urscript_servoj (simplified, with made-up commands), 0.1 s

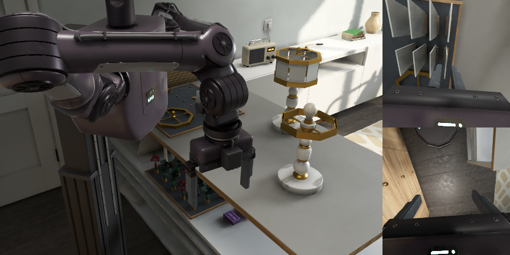R joints 159 54 -144 125 -77 33 -170, 383 -277 1121, 0 0 -100, 69 72 0, 110. L joints 87 115 -111 70 -68 9 -82, 120 724 879, 0 0 -100, 78 -62 1, 19. Torso joints 765. Base. Camera 519 -871 1594, -27 83 -48, 95 31 -1
right: servoj([2.7761, 0.9421, -2.5075, 2.1786, -1.3508, 0.5758, -2.9605])
right: rq_move(0)
left: servoj([1.5219, 2.0075, -1.9349, 1.2138, -1.1899, 0.1650, -1.4350])
left: rq_move(211)
set_torso([0.765])
set_base([0.000, 0.000, 0.0000])

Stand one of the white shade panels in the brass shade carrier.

right: servoj([2.7771, 0.9412, -2.5068, 2.1776, -1.3518, 0.5775, -2.9611])
left: servoj([1.5082, 2.0056, -1.9295, 1.2155, -1.1851, 0.1712, -1.4310])
set_base([0.000, 0.000, -0.0001])
